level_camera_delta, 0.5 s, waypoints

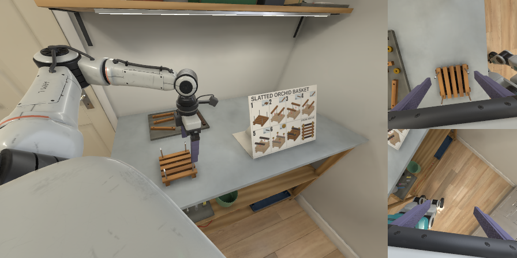R 459 109 -108, 0 100 0, 73 0 -68, 128. L -20 391 358, 0 100 0, 31 0 -95, 128. Base. Head 43 40. Camera 520, 0 64 77, 100 0 0

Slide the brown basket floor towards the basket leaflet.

R500500500 L499579503 B500500500
